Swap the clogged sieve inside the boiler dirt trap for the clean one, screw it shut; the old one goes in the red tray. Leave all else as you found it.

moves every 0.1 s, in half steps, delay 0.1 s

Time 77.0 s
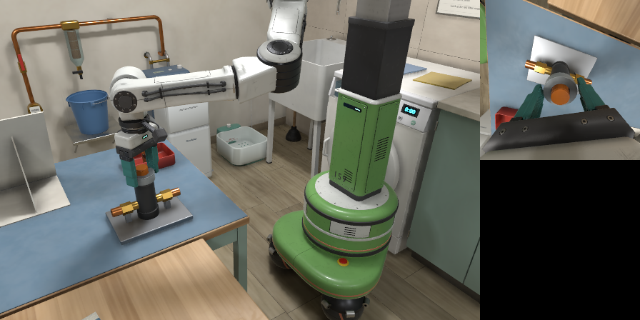C529 R440624451500600500471500404066e522557458

R500500500500388500500
R499498502500388500500e500520508
R500498500500388500500
R500500500500388500500e498518508
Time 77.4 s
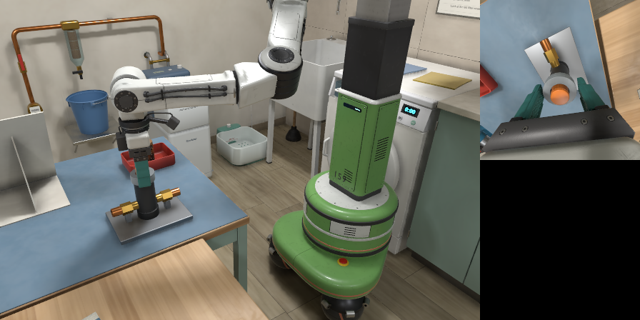C529 R440624451500600500551500414066e522562460

R499500502502388501500
R500500500500388500500e500518508
R500500500500388500500
R500498500500388500500
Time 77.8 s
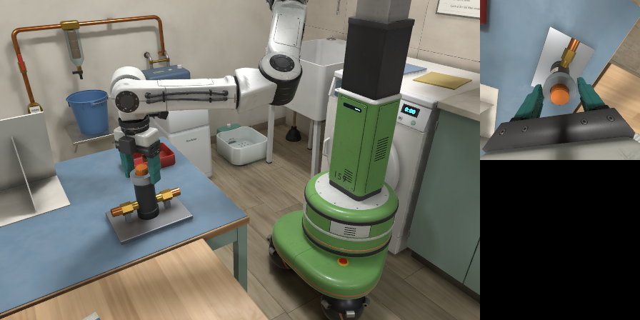C529 R440624451500600500598500480066e522566462

R502500501500388500500e499524512
R502500501500388500500
R499500502500388500500
R499498502500388500500e496522513
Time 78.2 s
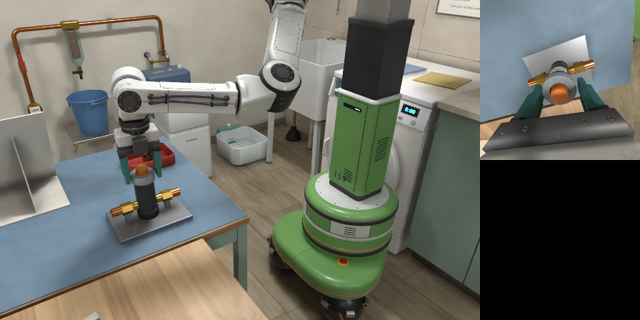C529 R440624451500600500581500559066e521572465

R500500500500388500500
R501500498500394500460
R499500502500426500460
R500498500500462500460e499504504
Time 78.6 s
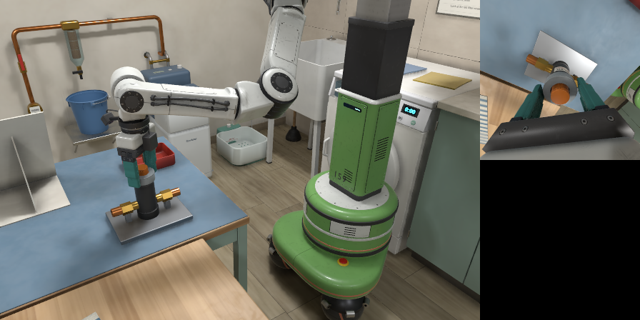C529 R440624451500600500522500598066e520577469

R500498500500492500500
R500500500500510500500
R500500500500528500460
R500500500498544499490
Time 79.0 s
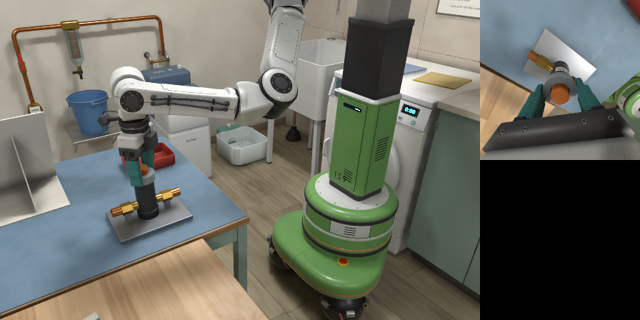C529 R440624451500600501526499597059e520576468

R500500500498570499490e506482487
R500500500500594500490
R500500500499606502500
R500500500499608502500e506474485
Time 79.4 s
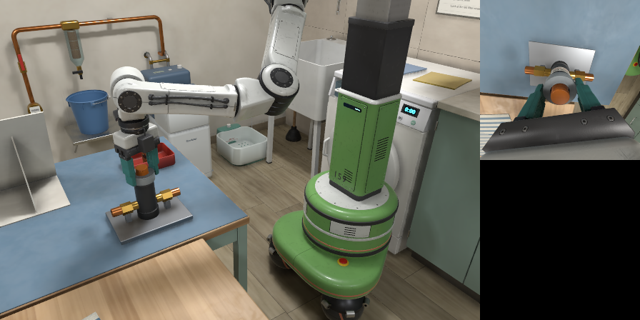C529 R440624451500600500578500563059e521572465

R500500500499606502500
R500500500499606502500
R502500501499608502500e504478487
R502500501500608500500
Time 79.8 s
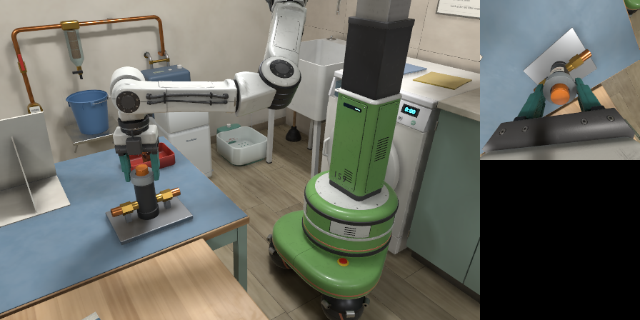C529 R440624451500600500599500488059e521567462

R502500501500608500500
R502500501500606500500e503480490
R502500501500606500500
R502500501500608500500e503476490
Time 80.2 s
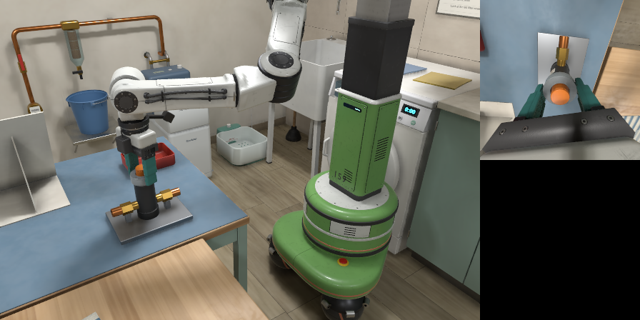C529 R440624451500600500561500421059e522562460

R502500501500608500500
R502500501500606500500
R502500501500606500500e502482492
R502500501500608500500
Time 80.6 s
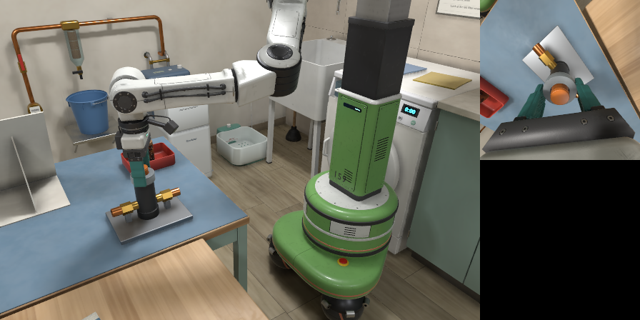C529 R440624451500600500487500401059e521558459

R502500501500608500500
R502500499500608500500e500482494
R502500499500608500500
R502500499500606500500
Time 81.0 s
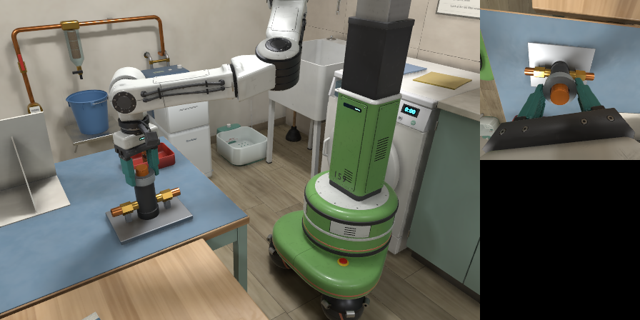C529 R440624451500600500420500441059e521555458

R502500499500606500500e499484496
R502500499500608500500
R502500499500608500500
R502500499500600500510e499486496
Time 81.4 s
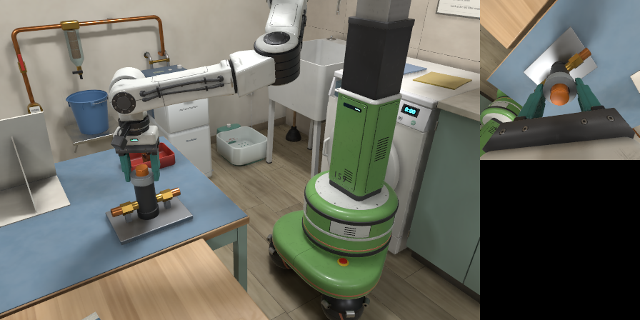C529 R440625451500600500401500515059e521552457

R501500498500570500508
R501500498500538500500
hold
hold
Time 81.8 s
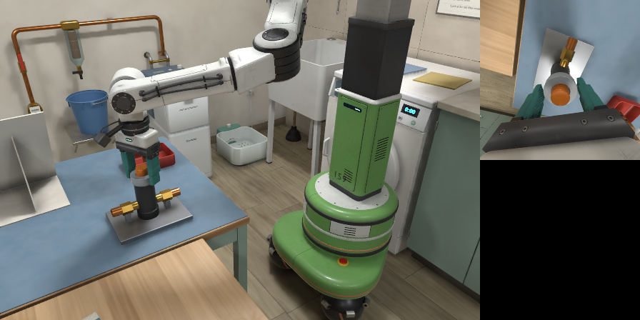C529 R440625451500600500412500548069e521550456

R499500502500500500500
hold
hold
hold
R500498500500454500500
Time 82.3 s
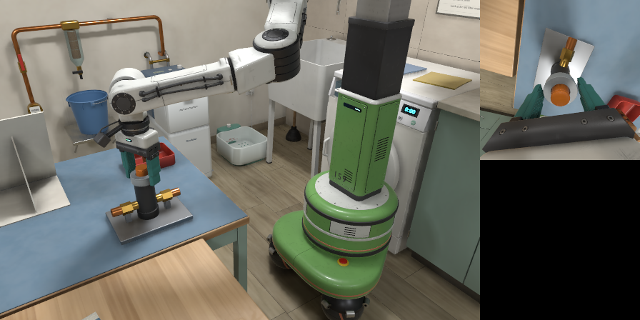C529 R440625451500600500412500548067e521550456

R500498500500408500500
R500498500500388500500e503510503
R500498500500388500500
R502500501500388500500
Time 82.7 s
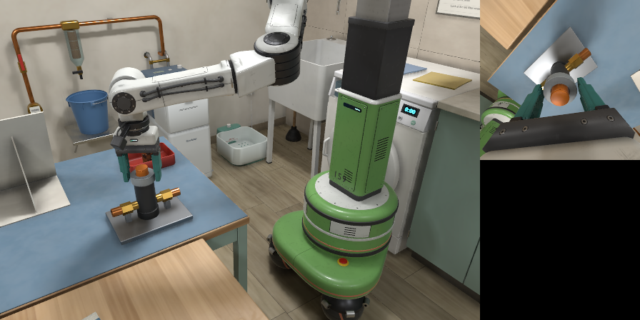C529 R440624451500600500403500476067e521553457

R501500502500388500500e503514503
R500500500500388500500
R500500500500388500500
R500500500500388500500e498516506
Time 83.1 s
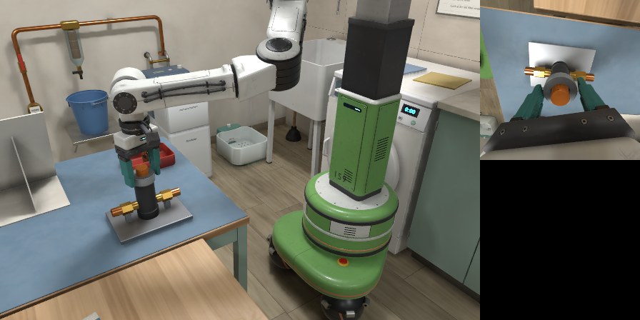C529 R440625451500600500452500412067e522557458

R500498500500388500500
R500500500500388500500
R500500500500388500500e500516506
R500500500500388500500
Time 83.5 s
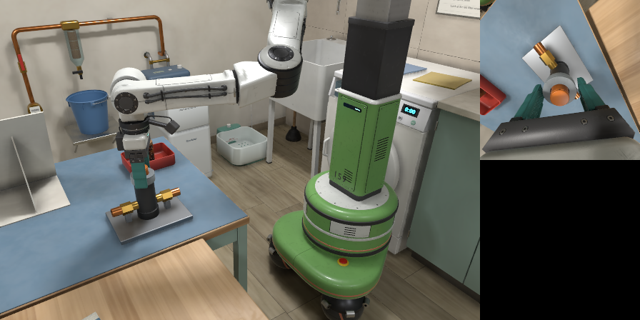C529 R440625451500600500532500405067e522561460

R500498500500388500500
R501500502500388500500e500520508
R499498502500388500500
R500498500500388500500
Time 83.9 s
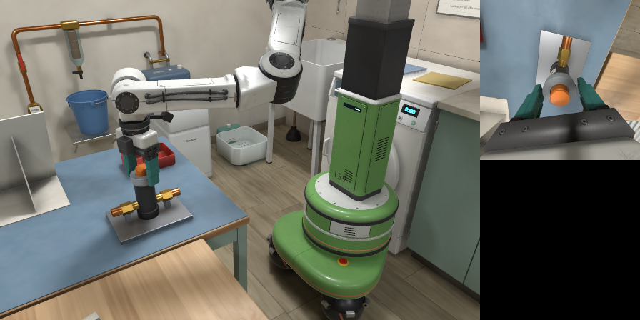C529 R440624451500600500592500460067e522565461

R500500500500388500500e499522512
R500500500500388500500
R500500500500388500500
R500500500500388500500e499524512
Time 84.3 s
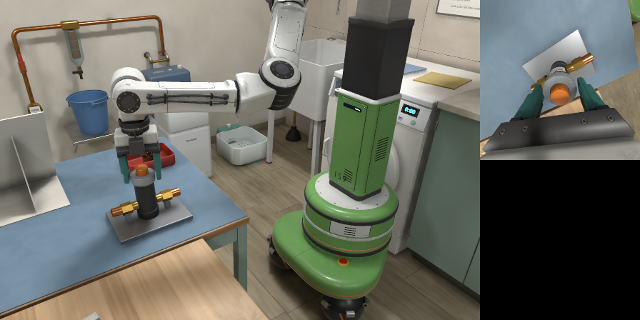C529 R440625451500600500591500541067e521570465

R500498500500388500500
R500498500499388502500e498524514
R499500502500394500460
R502500501500426500460
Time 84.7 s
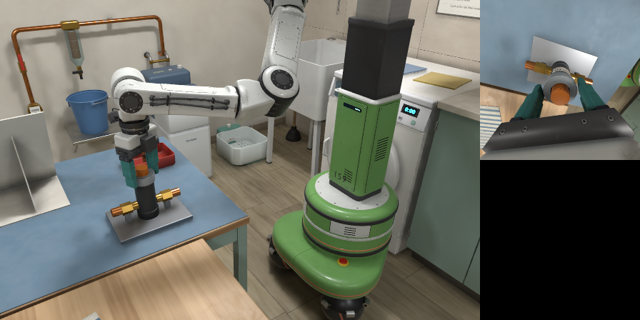C529 R440624451500600500533500595067e520575467

R502500501500462500460
R500500500500492500460
R500500500500510500490
R500500500500528500490
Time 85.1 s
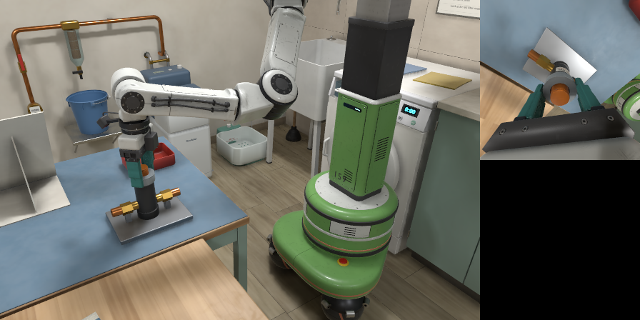C529 R440625451500600500520500598058e520577468

R500500500500544500490e503484488
R500500500500570500500
R500500500500594500500
R500500500500606500500e505474485
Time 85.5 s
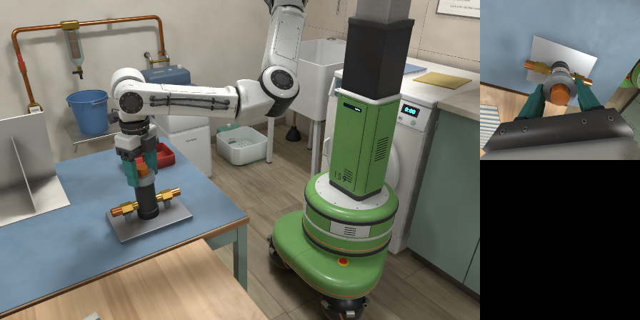C529 R440625451500600500564500577058e521573466

R500500500500608500500
R500500500498608499500
R500500500498606499500e504476487
R502500501500606500500
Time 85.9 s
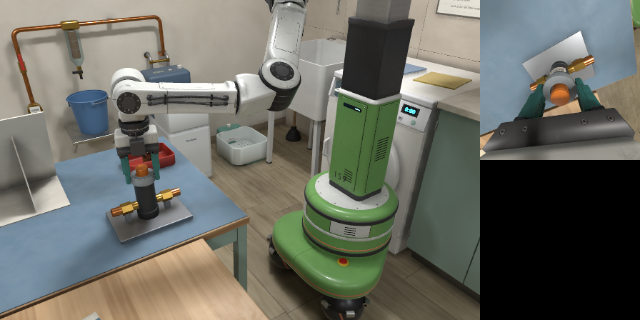C529 R440625451500600500600500508058e521568463

R502500501500608500500
R502500501500608500500e503476488
R502500501500608500500
R502500501500606500500
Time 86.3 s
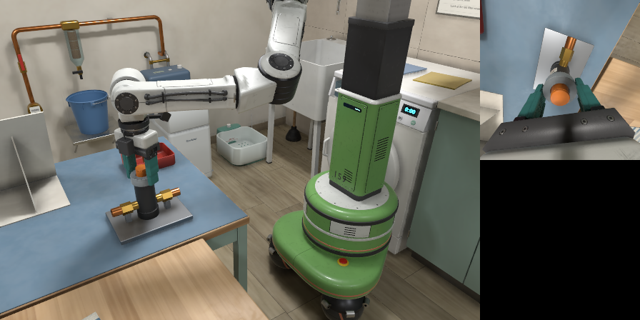C529 R440625451500600500575500434058e522563461

R502500501500606500500e503476490
R502500501500608500500
R502500501500608500500
R502500501500606500500
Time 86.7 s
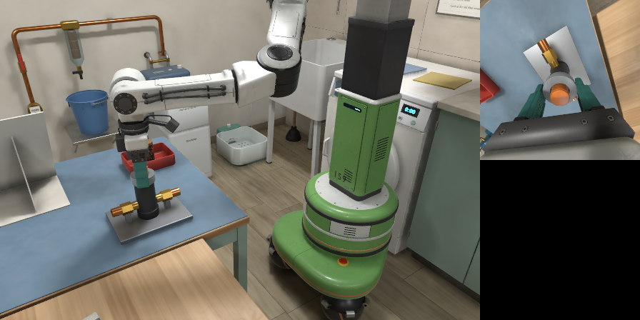C529 R439625451500600500506500400058e521559459

R502500501500606500500e500482494
R502500499500608500500
R502500499500608500500
R502500499500608500500e500482494
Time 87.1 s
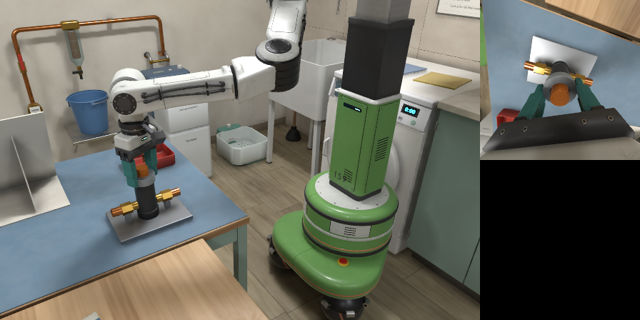C529 R440625451500600500433500426058e521556458

R502500499498608499500
R502500499498606499500
R502500499500606500500
R502500499500608500500e497484495
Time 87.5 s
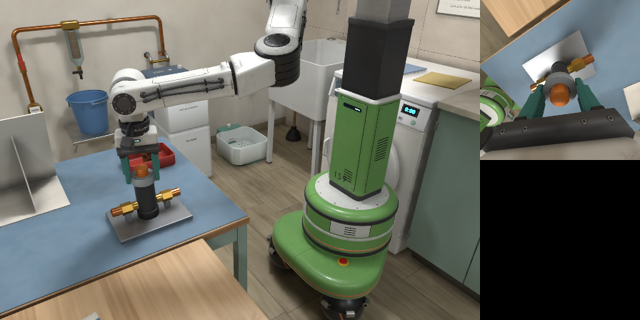C529 R440625451500600500400500495058e521553457

R501500498498602499510
R501500498498570499508
R501500498500536500500
R500500500500514500500
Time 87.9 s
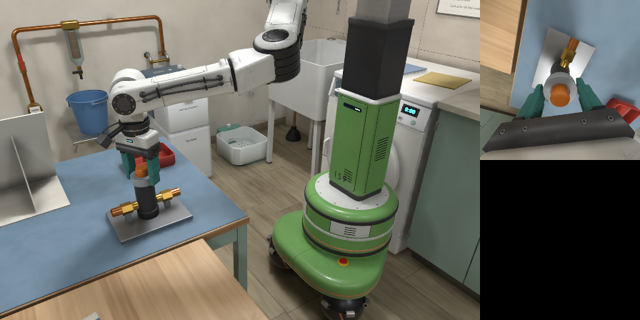C529 R440625451500600500412500547068e521551456

hold
R500498500
hold
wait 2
R500500500500454500500
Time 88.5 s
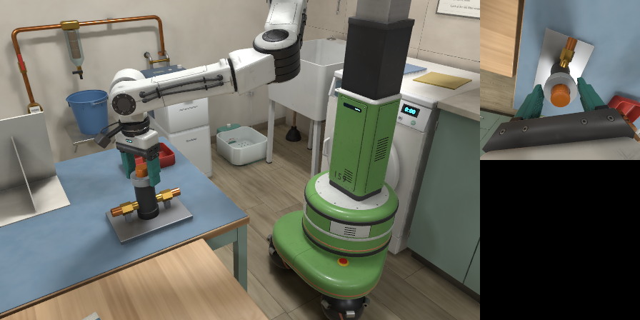C529 R440625451500600500412500548066e521551456

R499500502500408500500e501506502
R501500502500390500500
R500498500500390500500
R500500500500388500500e503514503
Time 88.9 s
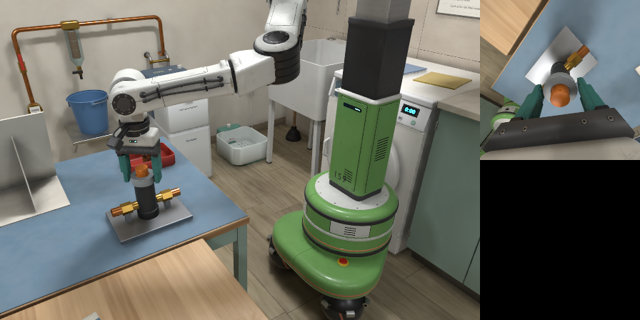C529 R440625451500600500401500487066e521553457

R500500500500388500500
R500498500500388500500
R500498500500388500500e501512504
R500500500500390500500
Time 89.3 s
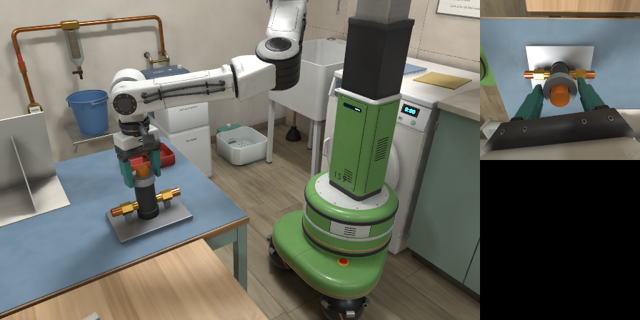C529 R440625451500600500443500418066e522556458

R500500500500390500500
R502500501500388500500e502518507
R502500501500388500500
R500498500500388500500
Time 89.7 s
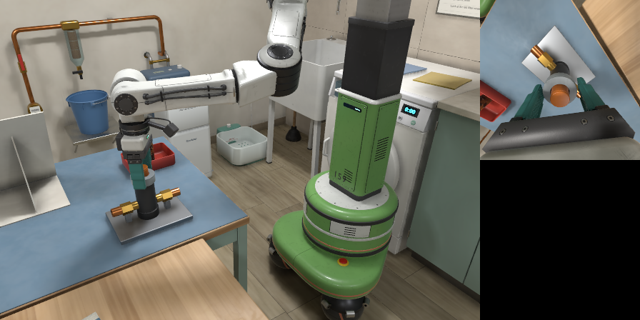C529 R440625451500600500521500402066e522560460

R499500502500388500500e498518508
R500500500500390500500
R500500500500390500500
R500500500500388500500e499522510
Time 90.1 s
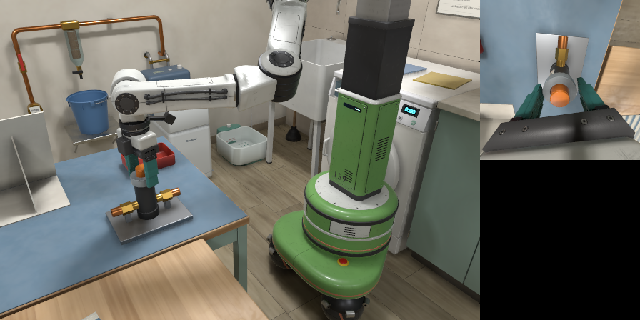C529 R440625451500600500586500449066e522565462

R499498502500388500500
R500498500500388500500e499520510
R500500500500396500460
R500500500500428500460
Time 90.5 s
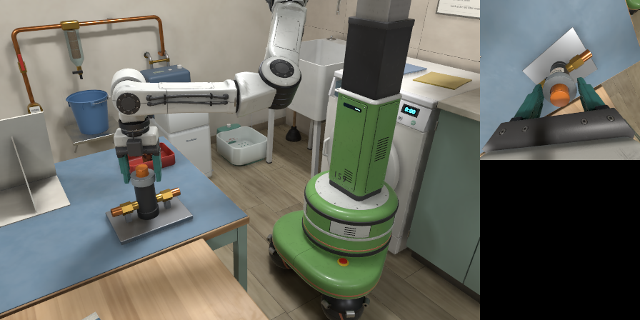C529 R440625451500600500596500529066e521570464

R499500502499464502460
R500498500500490500500
R502500501500508500500
R500500500500528500490
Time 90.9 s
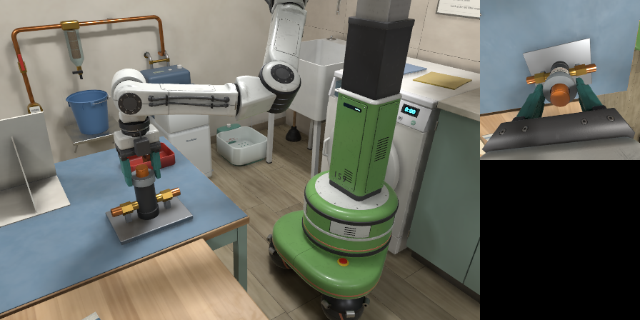C529 R440625451500600500586500551059e521571465

R502500501500546500490e500486492
R502500501500574500490
R502500501500598500500
R502500501500610500500e502474486
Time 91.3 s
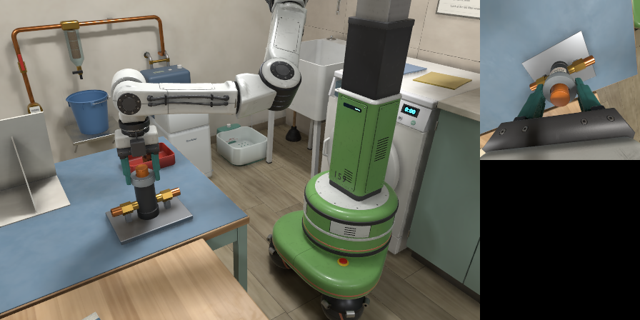C529 R440625451500600500599500510059e522568463

R502500501500612500500
R502500501500612500500
R502500501500612500500e501476490
R502500501500614500500
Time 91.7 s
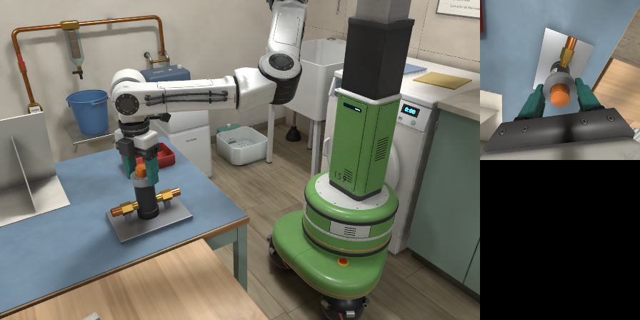C529 R440625451500600500576500435059e522563460

R502500501498614499500
R502500501498612499500e500480492
R502500501498612499500
R502500499498614499500
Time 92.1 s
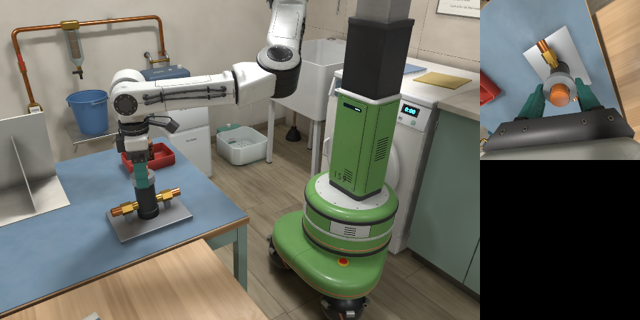C529 R439625451500600500503500400059e521559459

R502500499498614499500e500478492
R502500499498612499500
R502500499498612499500
R502500499499612502500e502482494
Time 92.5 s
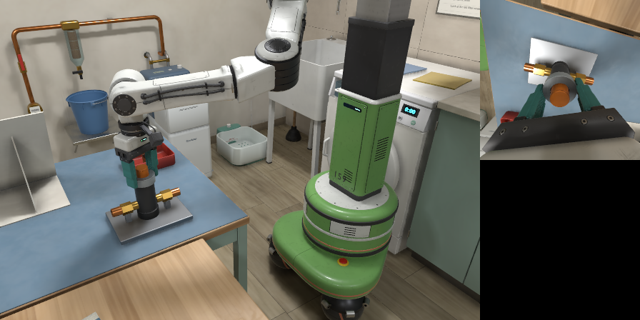C529 R440626451500600500429500430059e521555458

R502500499499612502500
R502500499498614501500
R502500499499610502500
R501500498499596502500e499486496
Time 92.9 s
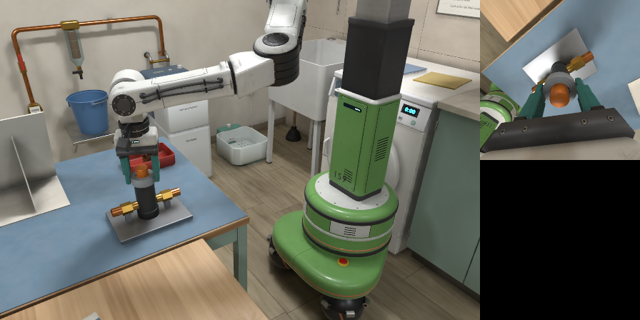C529 R440626451500600500400500505059e520552457

R501500498499580502500
R501500498499562502500
R501500498499550502500
R502500501500534500500
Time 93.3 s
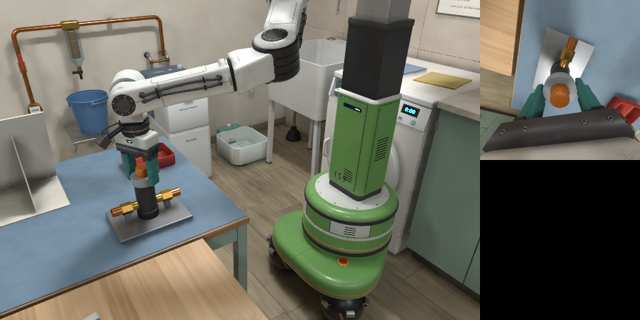C529 R440626451500600500415500553060e520550456

R502500501
hold
hold
R502500501500504500510
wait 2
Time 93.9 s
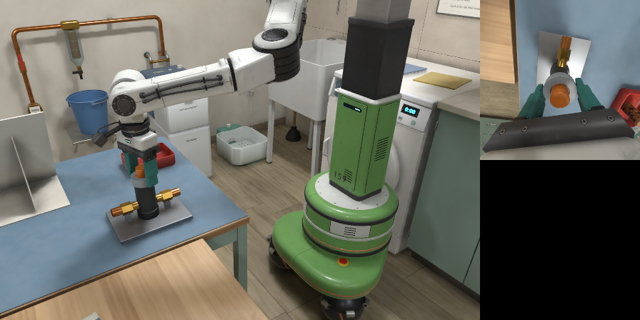C529 R440626451500600500421500561059e520550456

hold
hold
hold
R500492500500500500519
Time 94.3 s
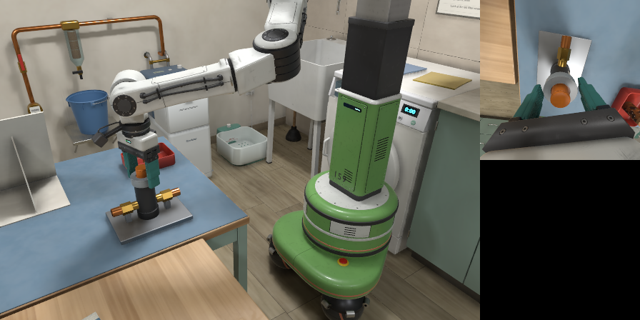C529 R440626451500600500421500562069e521550456

R500480500
R500462500
R500444500e505464491
R500432500497500503500
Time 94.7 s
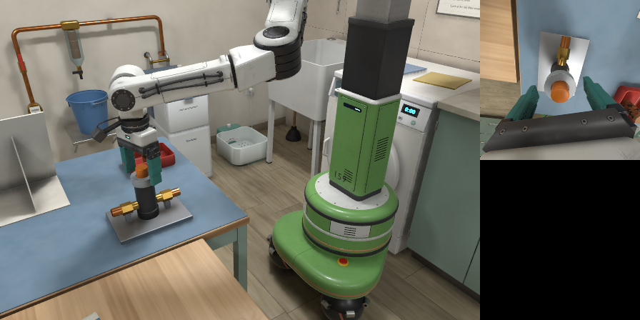C529 R440620451500600500421500562088e521546455

R502432501491500508500
R505440504485500514500
R505448506479500521500
R506454508476500524500
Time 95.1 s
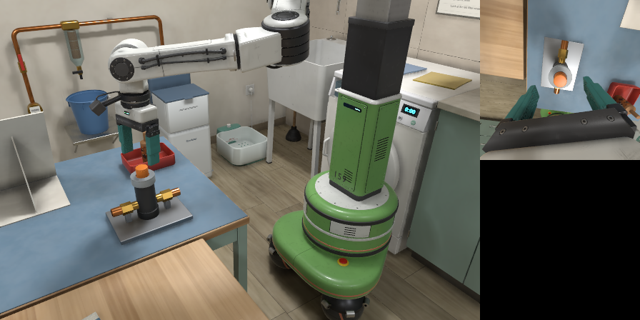C529 R440607451492599492421499562088e529539453

R505456506476500524500e551500498
R505462506479500521500e541514502
R503474503485500514500
R502484501491500508500
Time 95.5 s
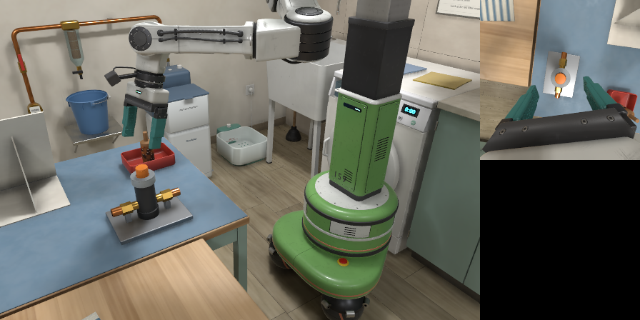C529 R441598453476594476422496562088e537540453

R500494500497500503500
hold
hold
hold
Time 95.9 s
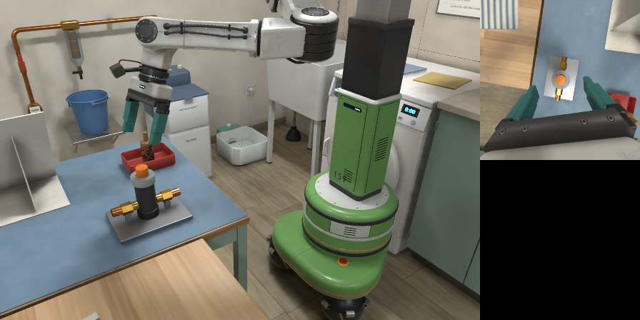C529 R441597452473593473422496562088e538540453

hold
hold
hold
hold
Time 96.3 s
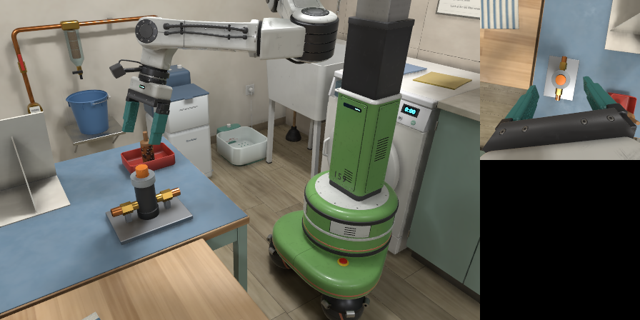C529 R441597452474593474422496562088e538540453

hold
hold
hold
hold
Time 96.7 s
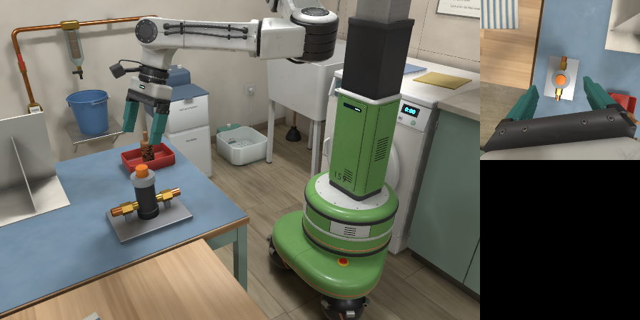C529 R441597452474593474422496562088e538540453

done
